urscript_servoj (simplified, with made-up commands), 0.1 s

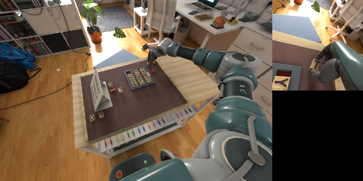R joints 77 59 -90 77 66 -42 51, 669 -345 34, 7 20 -98, 95 -30 0, 16, tips 15 25 124, 15 68 126, 6 44 74, -10 41 66, -21 40 59. Torso joints 578. Base. Camera 122 -31 550, 54 -21 -81, -36 -93 0
servoj([1.3395, 1.0259, -1.5671, 1.3520, 1.1433, -0.7411, 0.8927])
rq_move(213)
set_thumb([0.015, 0.025, 0.124])
set_index([0.015, 0.068, 0.126])
set_middle([0.006, 0.044, 0.074])
set_ring([-0.010, 0.041, 0.066])
set_little([-0.021, 0.040, 0.059])
set_torso([0.578])
set_base([0.000, 0.000, 0.0000])

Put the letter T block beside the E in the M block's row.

servoj([1.3627, 1.0346, -1.5548, 1.3673, 1.1559, -0.7744, 0.8817])
rq_move(254)
set_thumb([0.015, 0.028, 0.124])
set_index([0.015, 0.065, 0.125])
set_ring([-0.010, 0.040, 0.066])
set_base([0.000, 0.000, 0.0001])
